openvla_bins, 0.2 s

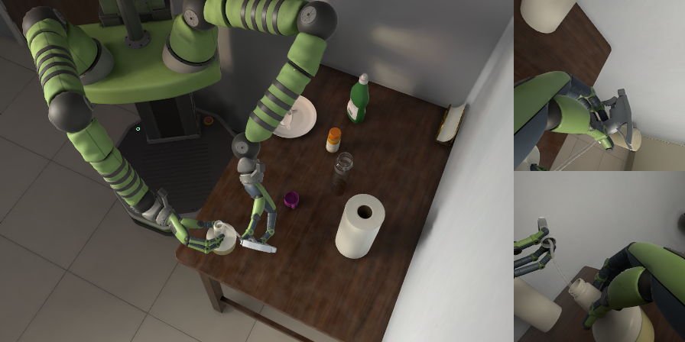R -115 179 1487, 96 4 26, 11 83 -54, 36, tips 15 14 148, 23 64 145, 6 65 144. L -20 182 1332, -37 91 -21, -78 -42 -45, 26, tips 15 -23 147, 24 -62 143, 5 -65 144. Camera 1487, -3 -49 -87

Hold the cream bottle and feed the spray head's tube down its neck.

128 128 128 128 128 128 45 128 128 128 128 128 128 128 128 128 117 122 127 113 148 124 24 128 128 128 128 128 128 128 128 128
